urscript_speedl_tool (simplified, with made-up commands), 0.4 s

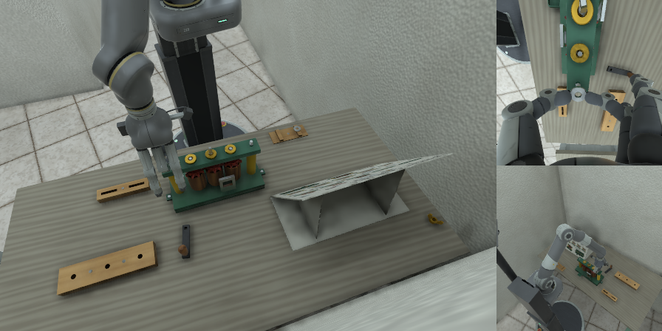R -231 563 407, -1 100 0, 31 0 -95, 21, tips 0 -25 158, 30 98 175, 0 20 160, -30 95 176. Base. Camera 781, 0 83 56, 100 0 0

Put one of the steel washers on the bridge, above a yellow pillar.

speedl(in_tool([0.001, -0.002, 0.014, 0.00, 0.00, 0.00]), a=5)
rq_move(244)
set_thumb([0.000, 0.000, 0.000])
set_index([0.000, 0.000, 0.000])
set_middle([0.000, 0.000, 0.000])
set_ring([0.000, 0.000, 0.000])
set_base([0.000, 0.000, 0.000])
